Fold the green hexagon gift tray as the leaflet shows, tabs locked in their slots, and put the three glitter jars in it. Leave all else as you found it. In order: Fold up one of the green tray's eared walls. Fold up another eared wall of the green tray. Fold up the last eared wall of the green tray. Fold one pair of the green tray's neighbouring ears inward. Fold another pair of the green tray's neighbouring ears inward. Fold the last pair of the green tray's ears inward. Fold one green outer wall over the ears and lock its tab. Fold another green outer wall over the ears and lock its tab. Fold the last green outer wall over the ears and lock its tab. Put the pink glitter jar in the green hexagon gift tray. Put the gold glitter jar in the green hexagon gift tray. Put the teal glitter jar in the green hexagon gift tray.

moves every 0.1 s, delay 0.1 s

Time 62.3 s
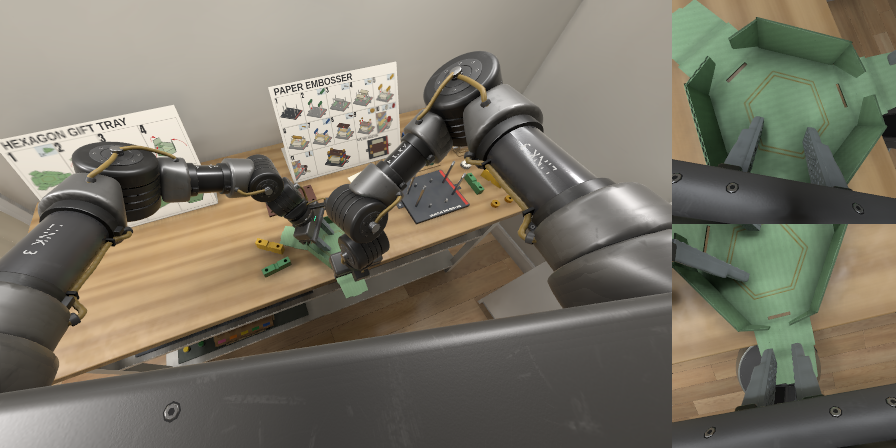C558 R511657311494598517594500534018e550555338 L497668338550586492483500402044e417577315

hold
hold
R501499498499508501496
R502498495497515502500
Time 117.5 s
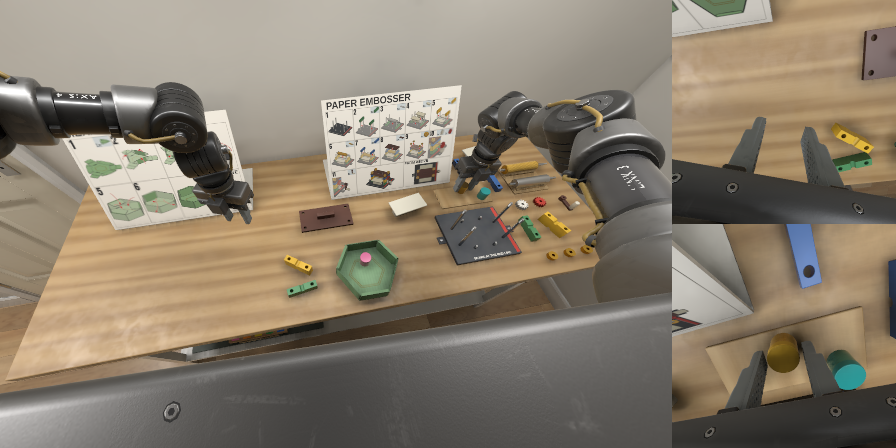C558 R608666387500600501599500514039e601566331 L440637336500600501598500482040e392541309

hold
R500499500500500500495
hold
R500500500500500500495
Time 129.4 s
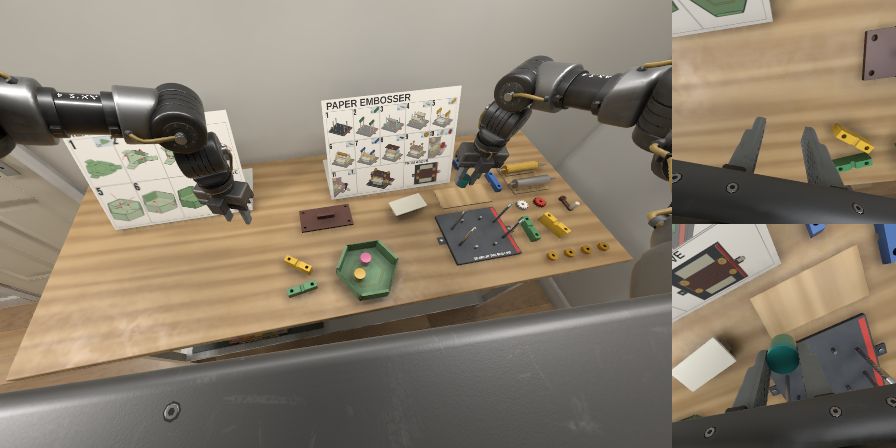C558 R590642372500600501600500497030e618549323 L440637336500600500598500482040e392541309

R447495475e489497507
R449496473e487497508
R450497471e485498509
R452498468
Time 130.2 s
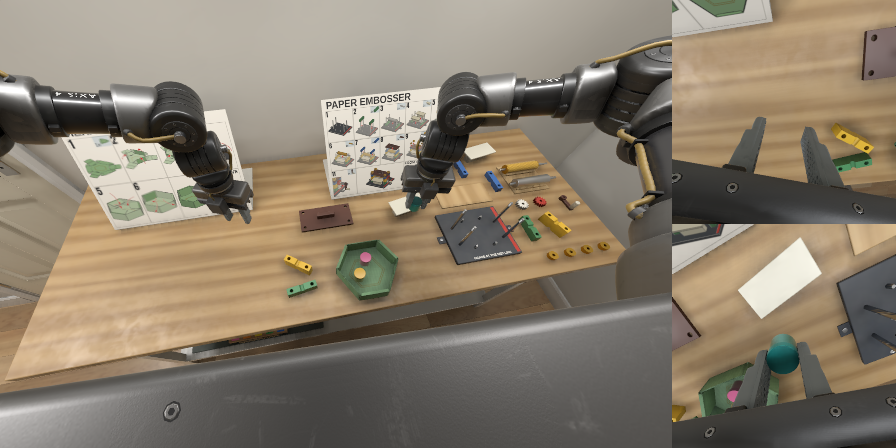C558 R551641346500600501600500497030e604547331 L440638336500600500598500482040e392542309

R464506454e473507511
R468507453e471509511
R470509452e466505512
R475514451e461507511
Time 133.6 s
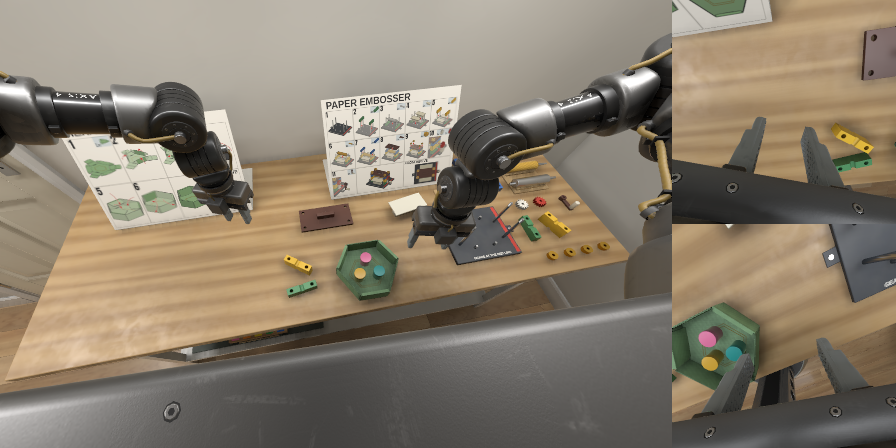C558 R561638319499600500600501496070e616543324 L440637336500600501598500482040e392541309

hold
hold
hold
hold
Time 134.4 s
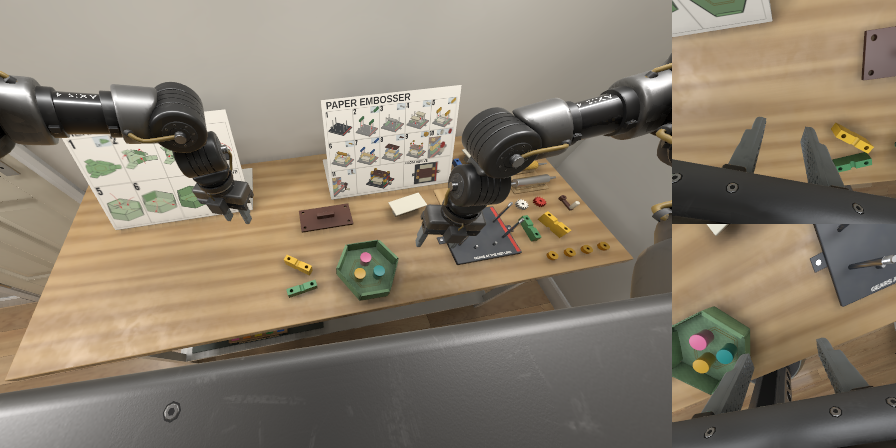C558 R562638319500600500600500497070e617543324 L440637336500600501598500482040e392541309

hold
hold
hold
hold
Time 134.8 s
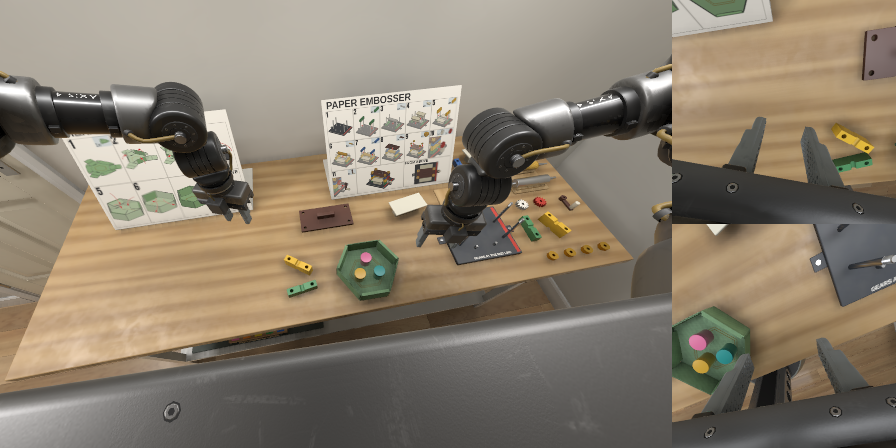C558 R562638319500600500600500497070e617543324 L440637336500600501598500482040e392541309

hold
hold
hold
hold
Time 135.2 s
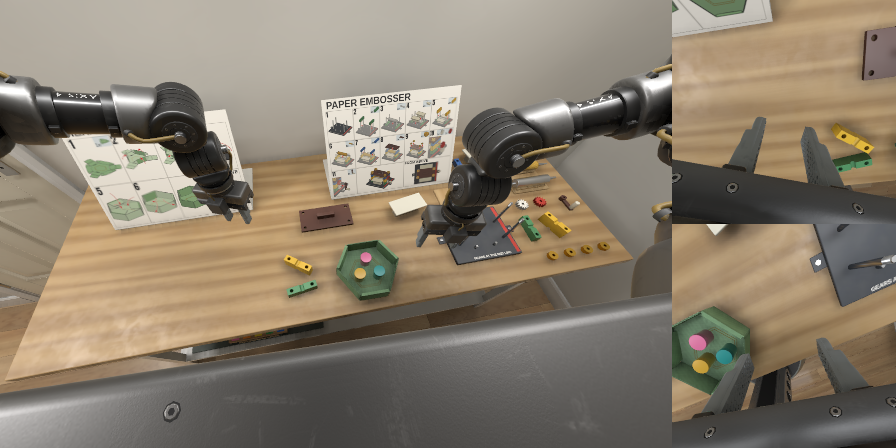C558 R562638319500600500600500497070e617543324 L440637336500600501598500482040e392541309

hold
hold
hold
hold
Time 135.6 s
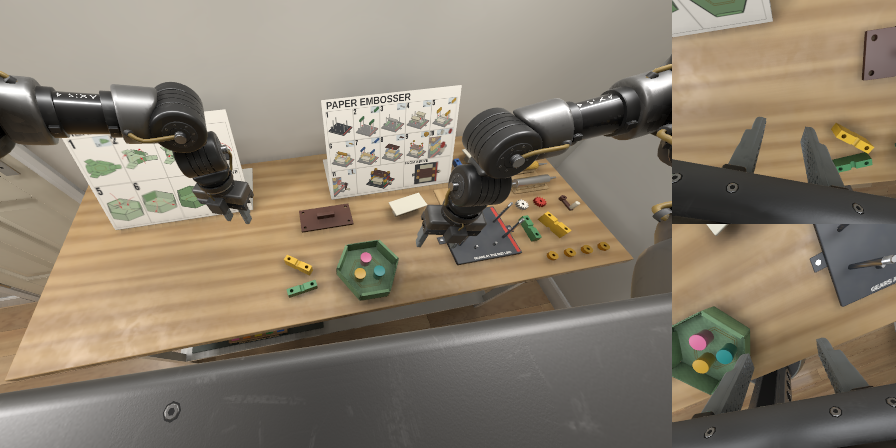C558 R562638319500600500600500497070e617543324 L440637336500600501598500482040e392541309

done
